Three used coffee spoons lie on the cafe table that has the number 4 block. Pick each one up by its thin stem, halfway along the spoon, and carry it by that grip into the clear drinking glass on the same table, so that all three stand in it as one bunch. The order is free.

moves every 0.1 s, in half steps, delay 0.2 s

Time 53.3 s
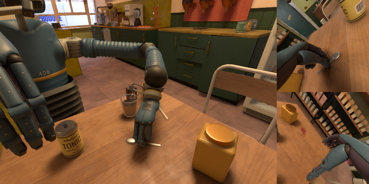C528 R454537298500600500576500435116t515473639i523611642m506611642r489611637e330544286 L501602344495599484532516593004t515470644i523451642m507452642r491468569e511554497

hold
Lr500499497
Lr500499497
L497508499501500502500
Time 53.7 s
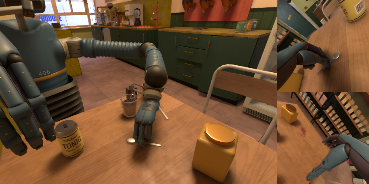C528 R454537298500600500576500435116t515473639i523611642m506611642r489611637e330544286 L501602344495599484532516593004t515470644i524451642m507452642r491467563e511554497

L500506500503500510500r500499499
L504504500506500520500r500500501
L507504501508500528500e493534461
L509502500511500533500
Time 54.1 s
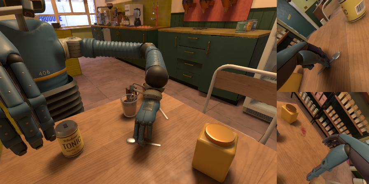C528 R454537298500600500576500435116t515473639i523611642m506611642r489611637e330544286 L501602344493599486531516594003t515470644i524451642m507452642r491466561e511555497

L509500500512500535500
L508498498512500535500i500501500m499503499
L504498500507500521500
L499500503502500508500
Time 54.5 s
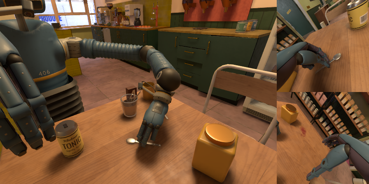C528 R454537298500600500576500435116t515473639i523611642m506611642r489611637e330544286 L502601344471595493528516595001t515468644i523452641m507450642r491466562e510559492

hold
hold
Lt500497500
L500500500t500499500m500503499
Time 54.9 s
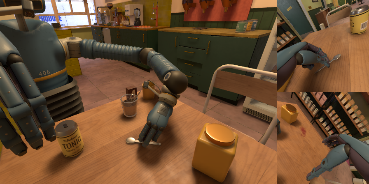C528 R454537298500600500576500435116t515473639i523611642m506611642r489611637e330544286 L502601344462592495526516595000t515466644i523453641m506450642r491466562e510561490

L500498500i500499500r500500501
L498496501m500502499
L498494501
L499492503r500501501
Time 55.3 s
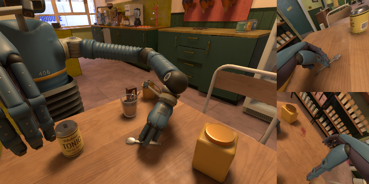C528 R454537298500600500576500435116t515473639i523611642m506611642r489611637e330544286 L502601343462592495526516595001t515467644i523453641m506450642r491466562e510561490

L499488503t500497499
L499484503i500501500
L498478501t500498500m500501500
L496480502t500496500i499503500m500502500
